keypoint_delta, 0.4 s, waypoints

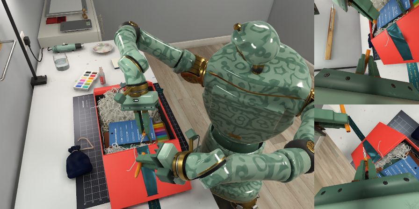R -38 564 507, 14 90 -41, -94 26 24, 10. L -37 552 380, -78 47 41, 46 88 -14, 11. Camera 774, 0 67 74, 100 0 0

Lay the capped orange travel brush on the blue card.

R503500499491502502510497498 L483513520502495508511514505
